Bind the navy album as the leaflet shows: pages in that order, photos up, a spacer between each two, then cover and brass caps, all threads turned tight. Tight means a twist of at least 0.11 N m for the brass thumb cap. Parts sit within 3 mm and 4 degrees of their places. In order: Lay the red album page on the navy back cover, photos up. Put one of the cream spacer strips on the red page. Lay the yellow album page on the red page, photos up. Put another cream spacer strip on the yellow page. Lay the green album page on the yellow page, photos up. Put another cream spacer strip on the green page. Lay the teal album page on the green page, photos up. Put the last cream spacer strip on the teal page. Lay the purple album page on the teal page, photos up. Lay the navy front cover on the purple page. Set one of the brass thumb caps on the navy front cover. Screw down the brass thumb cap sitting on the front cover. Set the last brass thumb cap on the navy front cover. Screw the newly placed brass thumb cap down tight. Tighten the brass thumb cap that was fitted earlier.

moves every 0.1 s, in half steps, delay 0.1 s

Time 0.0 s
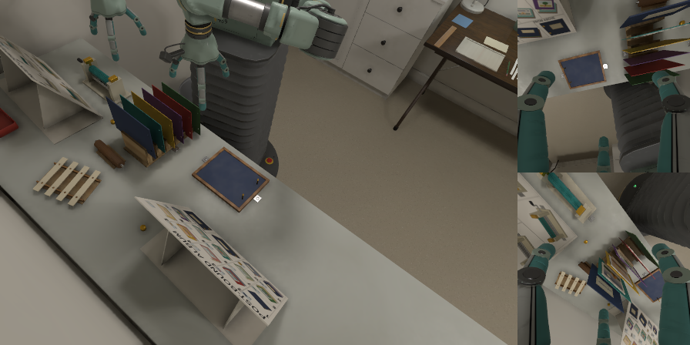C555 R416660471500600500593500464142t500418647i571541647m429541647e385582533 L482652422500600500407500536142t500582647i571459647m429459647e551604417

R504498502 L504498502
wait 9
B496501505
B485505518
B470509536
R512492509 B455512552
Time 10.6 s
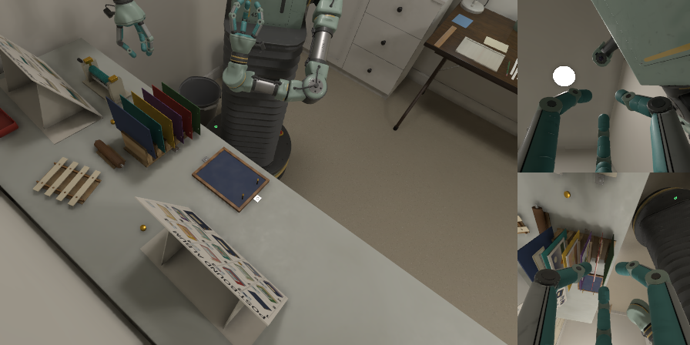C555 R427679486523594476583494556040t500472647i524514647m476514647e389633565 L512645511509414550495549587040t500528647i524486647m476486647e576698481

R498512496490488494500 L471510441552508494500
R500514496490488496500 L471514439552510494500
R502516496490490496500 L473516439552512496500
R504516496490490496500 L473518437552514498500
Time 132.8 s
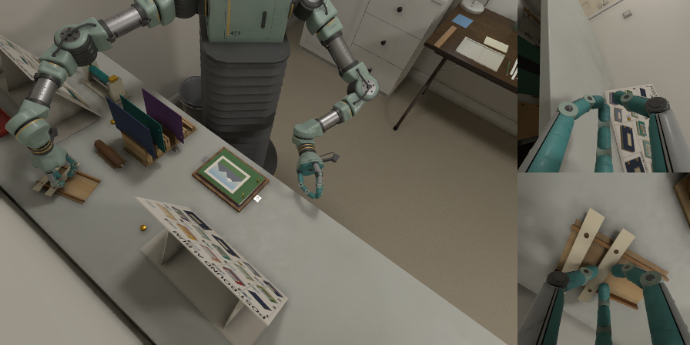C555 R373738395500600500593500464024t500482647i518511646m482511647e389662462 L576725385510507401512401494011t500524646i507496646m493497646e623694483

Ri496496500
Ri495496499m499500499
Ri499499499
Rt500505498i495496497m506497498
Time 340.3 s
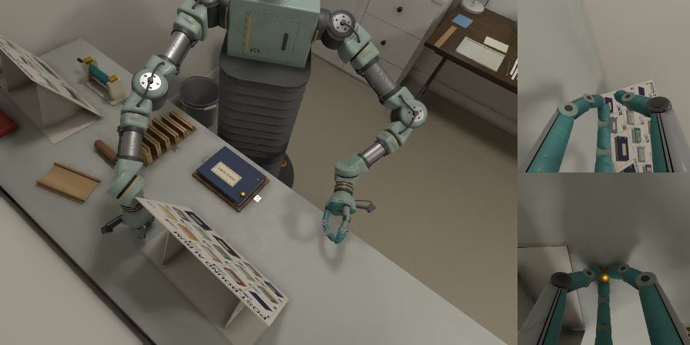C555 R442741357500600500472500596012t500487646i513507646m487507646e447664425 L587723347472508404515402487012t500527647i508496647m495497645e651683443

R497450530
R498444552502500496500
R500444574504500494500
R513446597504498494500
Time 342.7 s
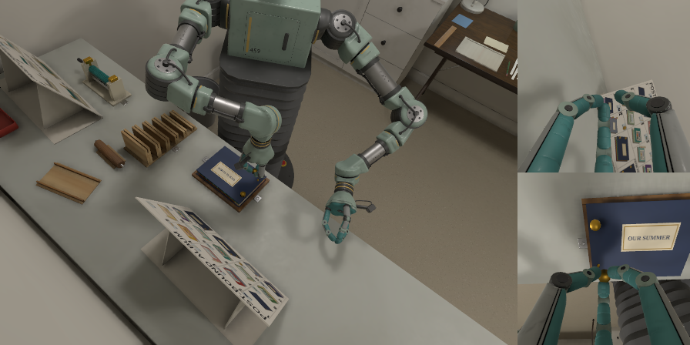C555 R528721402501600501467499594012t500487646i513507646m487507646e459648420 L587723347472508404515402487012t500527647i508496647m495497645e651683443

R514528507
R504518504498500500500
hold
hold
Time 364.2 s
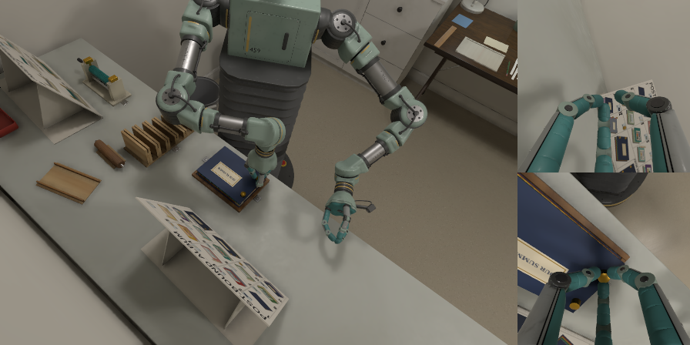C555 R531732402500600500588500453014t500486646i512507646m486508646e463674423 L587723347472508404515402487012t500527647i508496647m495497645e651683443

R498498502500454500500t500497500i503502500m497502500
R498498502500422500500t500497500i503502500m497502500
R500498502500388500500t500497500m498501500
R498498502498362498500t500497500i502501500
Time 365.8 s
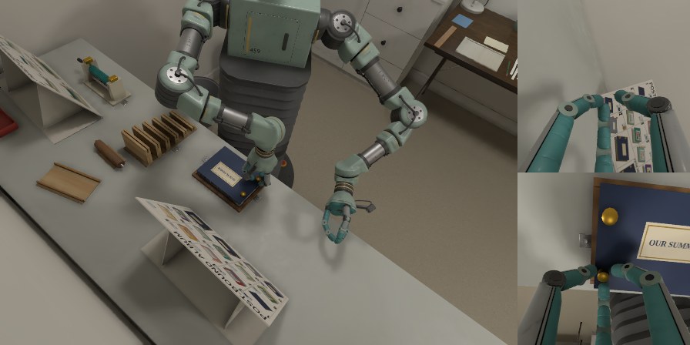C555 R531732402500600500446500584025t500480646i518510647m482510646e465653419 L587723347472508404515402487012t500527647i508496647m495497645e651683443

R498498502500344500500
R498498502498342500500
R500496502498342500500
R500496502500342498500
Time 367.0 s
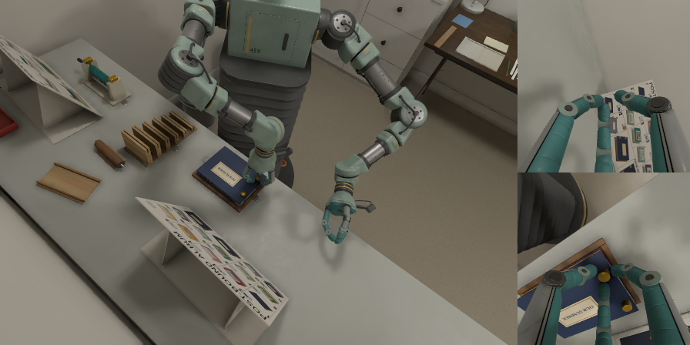C555 R531732402501600501493501400025t500480646i518510647m482510646e470640419 L587723347472508404515402487012t500527647i508496647m495497645e651683443

R498498502498388500500
R498498502500426500500
R498498504500458500500
hold
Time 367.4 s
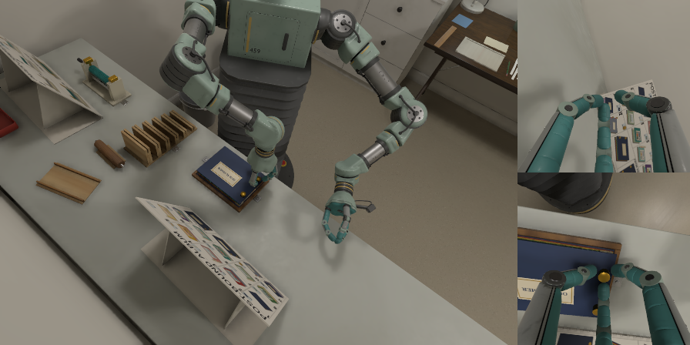C555 R531732402500600500555500416025t500480646i518510647m482510646e472637419 L587723347472508404515402487012t500527647i508496647m495497645e651683443

hold
hold
hold
R500498502500508500500t500503500i496498500m503498500
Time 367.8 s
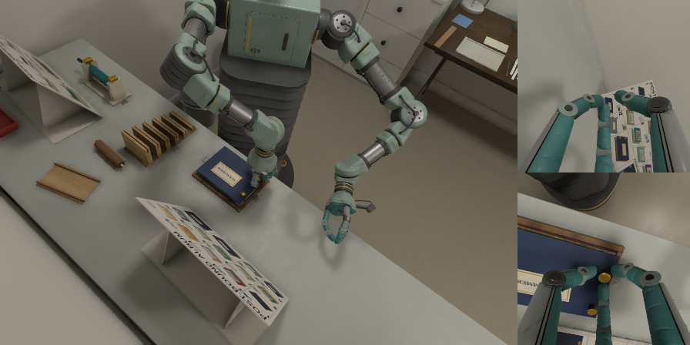C555 R531732402500600500561500421025t500480646i518510647m482510646e472637419 L587723347472508404515402487012t500527647i508496647m495497645e651683443

R500498502500518500500t500504500i496497500m504498500
R500498502500530500500i495497500m504498500
R498496502500546500500t500504500i495497500m504498500
R498496502500578500500t500504500i495497500m504498500
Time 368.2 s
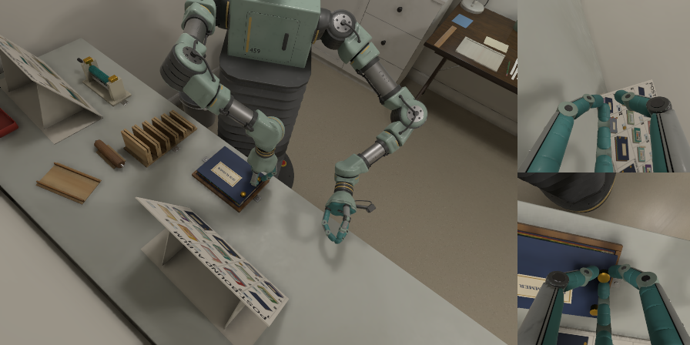C555 R531732402500600500553500415017t500484646i514508647m485509647e472637419 L587723347472508404515402487012t500527647i508496647m495497645e651683443

R498498502500612500500i499500500m499500500
R498498502500638500500t500502499i495498497m504497498
R498498502500650500500t500505497i489495494m509493495
R498498502500656500500t500509495i484493491m514490492
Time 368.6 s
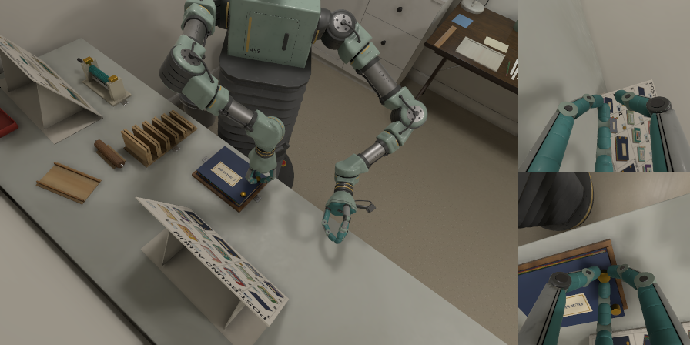C555 R531732402500600500500500400015t500485646i513507647m486509647e471639419 L587723347472508404515402487012t500527647i508496647m495497645e651683443

R498498502500658500500
R498496504500658500500e486530499
R498496504500658500500
R498496504500658500500
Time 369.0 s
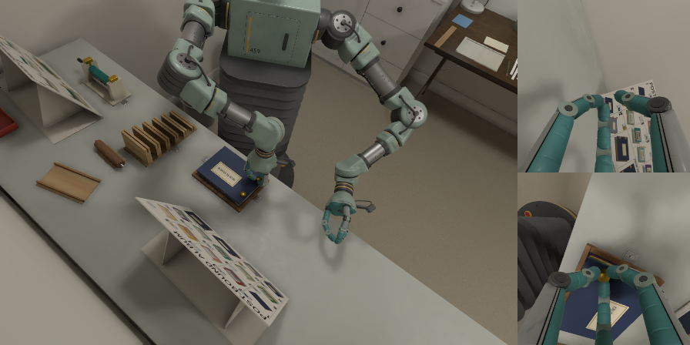C555 R531732402500600500426501433012t500486646i512506647m487508646e469642419 L587723347472508404515402487012t500527647i508496647m495497645e651683443

R498496502500658500500
R498496502500658500500
R498496502500658500500
R500496502500658500500
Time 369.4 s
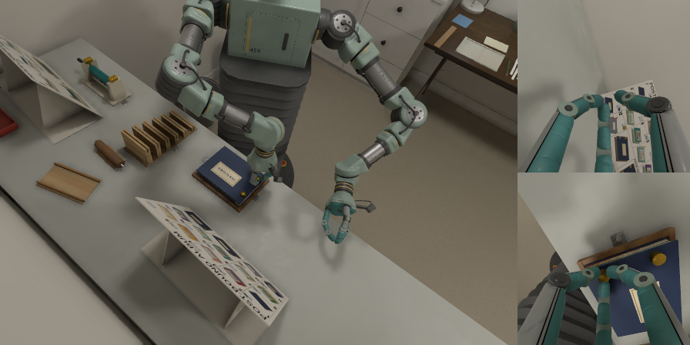C555 R531732402501600500400501510012t500486646i512506646m487508646e467647419 L587723347472508404515402487012t500527647i508496647m495497645e651683443

R500496502500658500500
R500496502500658500500
R498496504500658500500
R498496504500658500500
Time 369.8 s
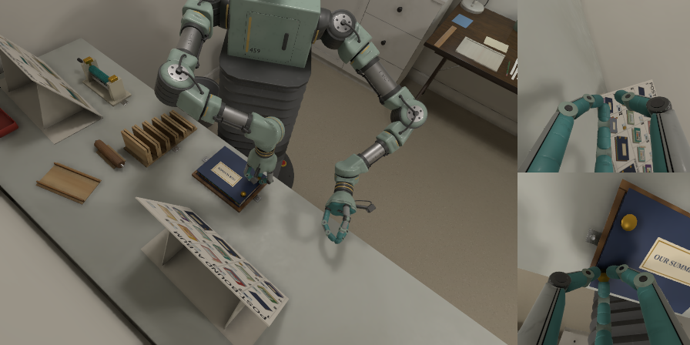C555 R531732402501600500440500580012t500486646i512506647m487508646e465651419 L587723347472508404515402487012t500527647i508496647m495497645e651683443

R498496504502658500500i485495492
R500496502502658500500
R500496502502658500500
R500496502500658502500
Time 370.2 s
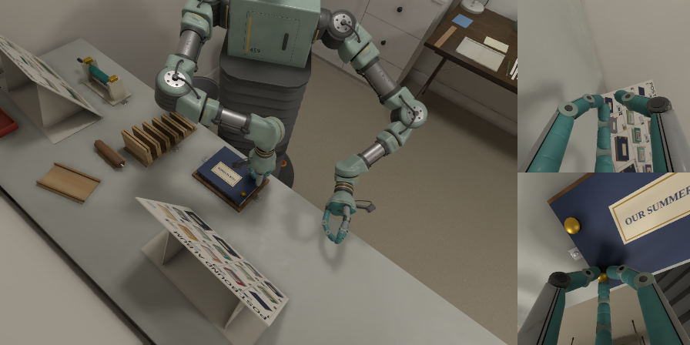C555 R531732402501600500520499598012t500486646i512506646m487507646e464657420 L587723347472508404515402487012t500527647i508496647m495497645e651683443

R498498502500658502500
R498496502500658500500
R498496502500658500500e498554510
R498496502500658500500
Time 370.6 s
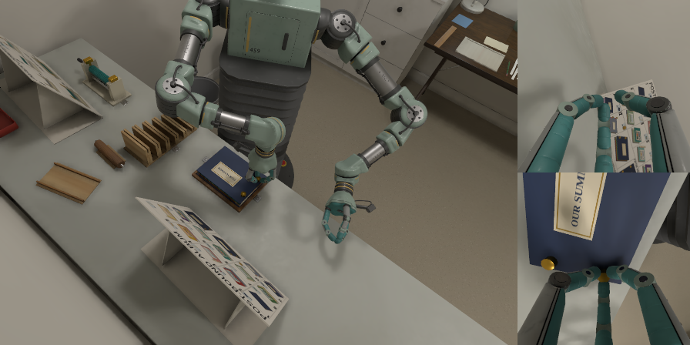C555 R531732402500600500586500551012t500486646i512506647m487508646e463663421 L587722347472508404515402487012t500527647i508496647m495497645e651683443

R498496502500654500500
R498496502500636500500
R498496502500612500500
R500496502500574500500
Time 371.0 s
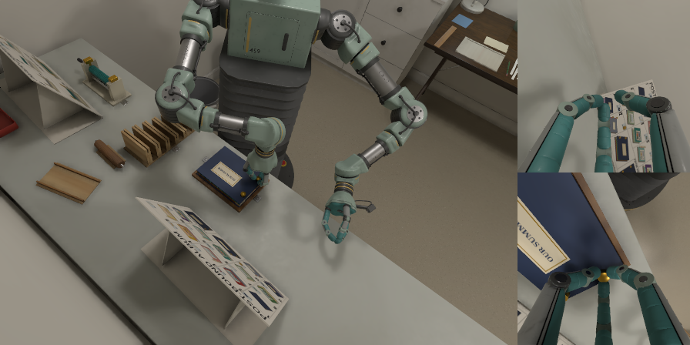C555 R531732402500600500599500483012t500486646i512506646m487507646e463671422 L587723347472508404515402487012t500527647i508496647m495497645e651683443

R500496502500542500500
hold
hold
hold
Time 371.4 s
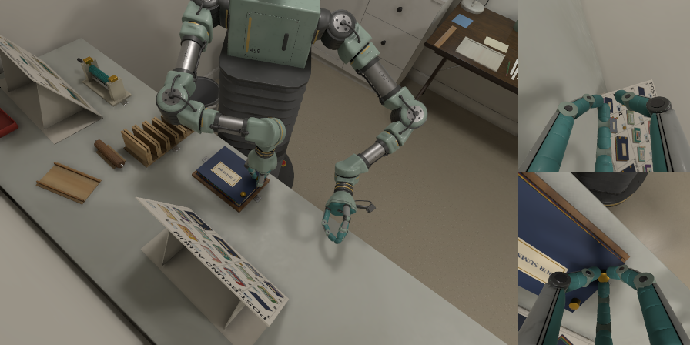C555 R531732402500600500588500452012t500486646i512506646m487507646e463674423 L587723347472508404515402487012t500527647i508496647m495497645e651683443

hold
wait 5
R500496502500492500500t500505498i493498497m507496497
R500496502500482500500t500501500i499500500m501500500
R500496502500470500500t500498500i501501500m499501500
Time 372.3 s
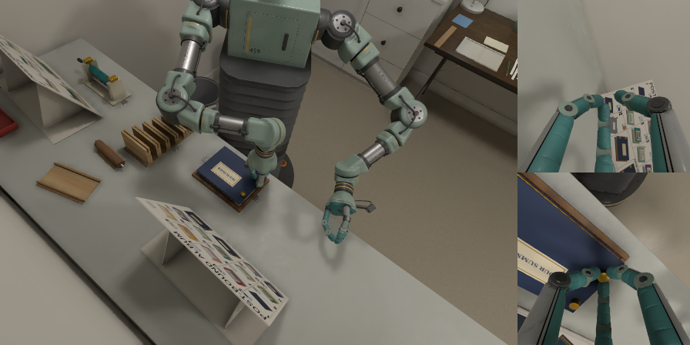C555 R531732402500600500588500453013t500486646i512506646m487507647e463674423 L587723347472508404515402487012t500527647i508496647m495497645e651683443

R500496502500454500500t500497500i502501500m498501500
R500496502500422500500t500497499i503502499m497502499
R498498502500388500500t500497500i503502500
R498498502500362498500t500498500
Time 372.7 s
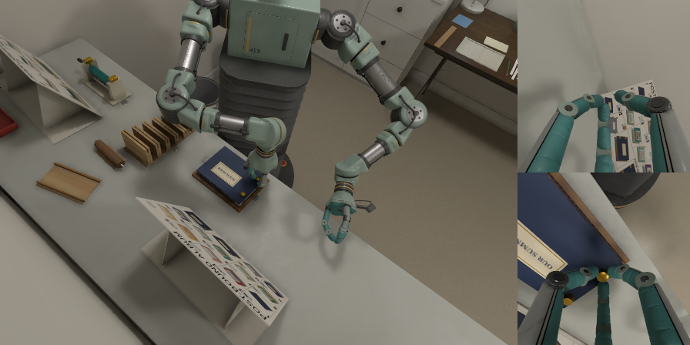C555 R531732402500600500595500468017t500483646i514507647m485508647e464672423 L587723347472508404515402487012t500527647i508496647m495497645e651683443

R496498504500350498500t500499500
R496496504500346498500i502501500m499501500
R498496504498344500500t500499500i502501500
R498498502498344500500
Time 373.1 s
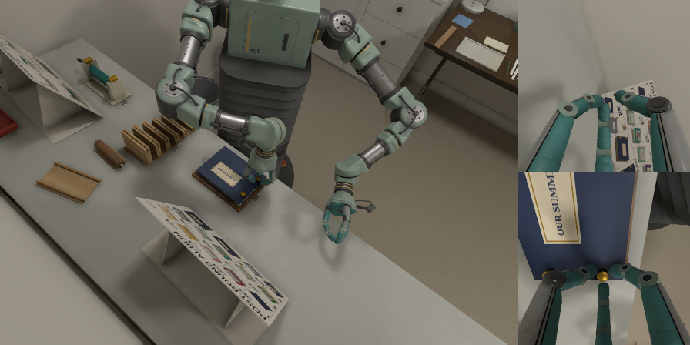C555 R531732402500600501593500536022t500480646i516509647m483509646e463665421 L587723347472508404515402487012t500527647i508496647m495497645e651683443

R500498502498342500500i501501500
R498498502500342500500
R498496502500342500500
R498496502500342500500
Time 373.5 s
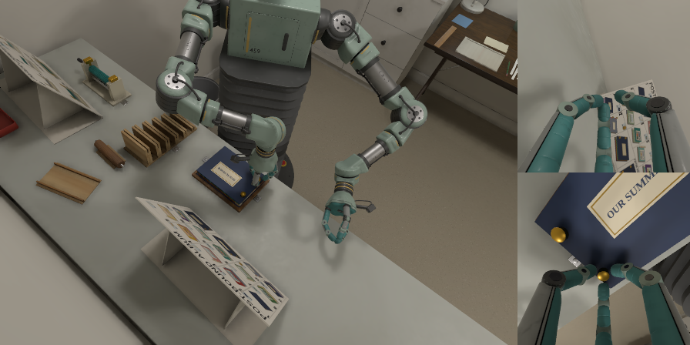C555 R531732402500600500526500596025t500480646i518510647m482510646e464658420 L587723347472508404515402487012t500527647i508496647m495497645e651683443

R498496502500342498500
R498498502500342498500
R498498502500344498500
R498498502498344500500
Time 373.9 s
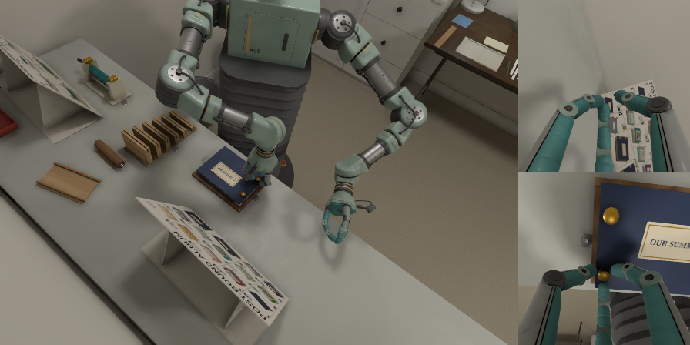C555 R531732402500600500446500584025t500480646i518510647m482510646e466652419 L587723347472508404515402487012t500527647i508496647m495497645e651683443

R498496502498344500500
R498496504500342500500
R498496504500342500500
R500498502500342500500
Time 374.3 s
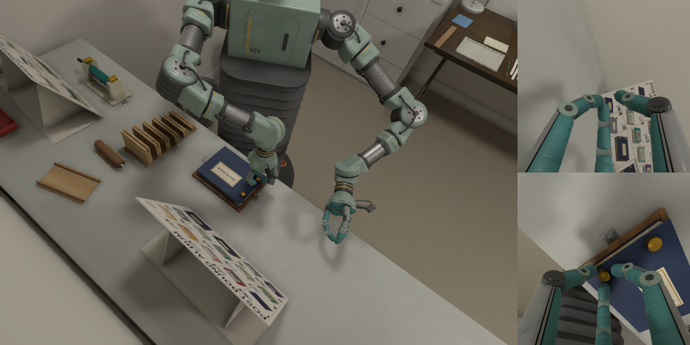C555 R531732402500600500401500517025t500480646i518510647m482510646e467647419 L587723347472508404515402487012t500527647i508496647m495497645e651683443

R500498502500342498500
R498498502500342498500
R498496502500342498500
R498498502500342500500
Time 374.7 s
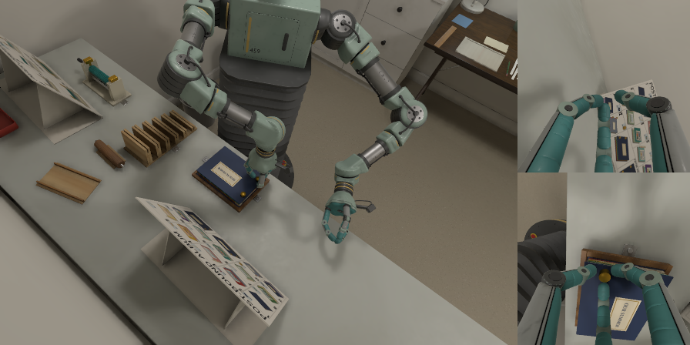C555 R531732402500600500415500447025t500480646i518510647m482510646e469642419 L587723347472508404515402487012t500527647i508496647m495497645e651683443

R498496502498342500500
R498498502498342500500
R498498502500346500500
R498498502500364500500
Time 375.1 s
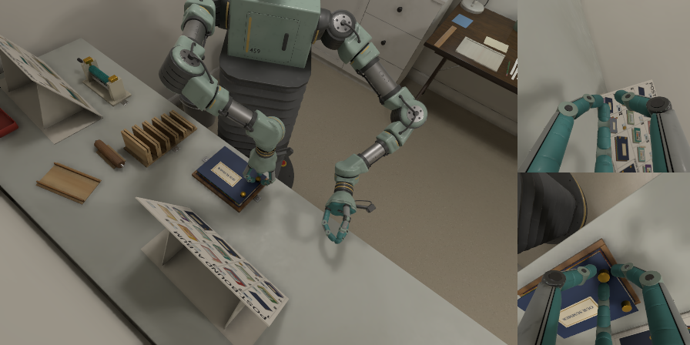C555 R531732402500600500493500400025t500480646i518510647m482510646e471639419 L587723347472508404515402487012t500527647i508496647m495497645e651683443

R498496502500388500500
R498496504500426500500
R498498504500458500500
hold
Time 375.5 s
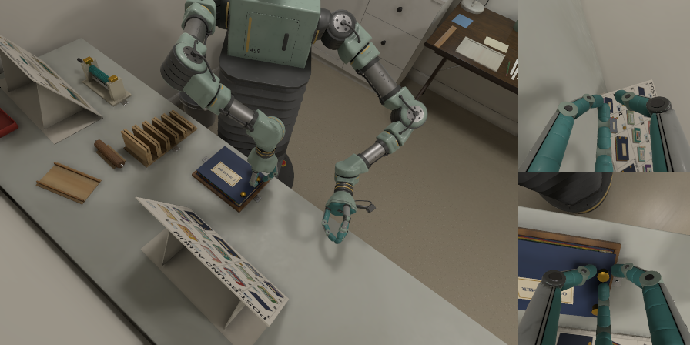C555 R531732402500600500555500416025t500480646i518510647m482510646e472637419 L587723347472508404515402487012t500527647i508496647m495497645e651683443

hold
hold
hold
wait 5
R498498502500508500500t500504500i495498500m504498500
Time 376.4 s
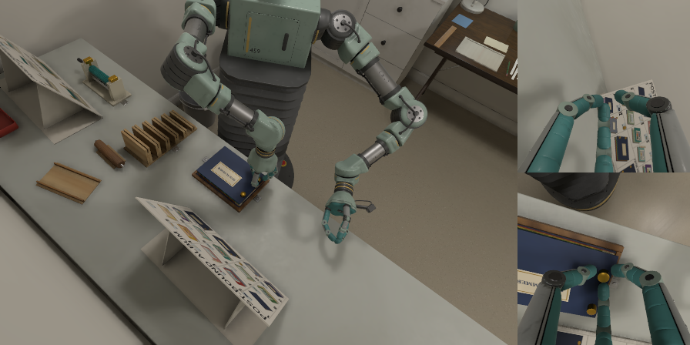C555 R531732402500600500561500421025t500480646i518510647m482510646e472637419 L587723347472508404515402487012t500527647i508496647m495497645e651683443

R498498502500516500500
R498498502500530500500t500504500i495497500
R498498504500546500500t500504500i495497500m504498500
R498498504500578500500t500504500i495497500m504498500
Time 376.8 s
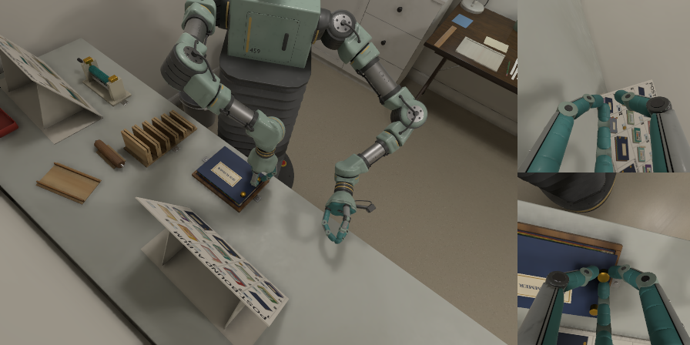C555 R531732402500600500553500415017t500484646i513508647m486509646e472637419 L587723347472508404515402487012t500527647i508496647m495497645e651683443

R498498504500612500500t500500499i498499499m500499500
R498498504500638500500t500503498i493496496m505496497
R498498504500652500500t500507496i488494492m510492493
R498498502500656500500t500509496i487494492m512491492e484528499
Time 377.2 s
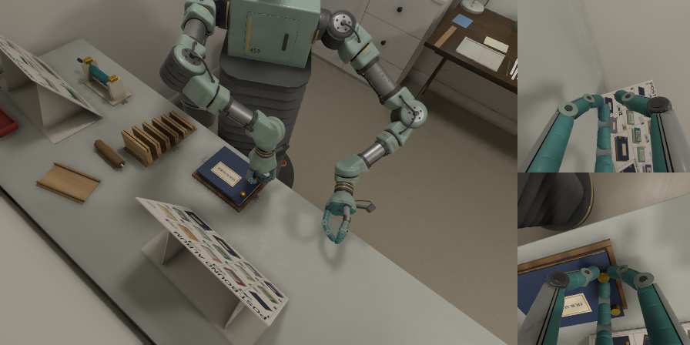C555 R531732402500600501500501400014t500485646i512506647m487509647e471639419 L587723347472508404515402487012t500527647i508496647m495497645e651683443

R498498502500658500500t500510495i486494492m513491492
R498496504500658500500t500509496m512491493
R498496504500658500500i487495493
R498496504500658500500
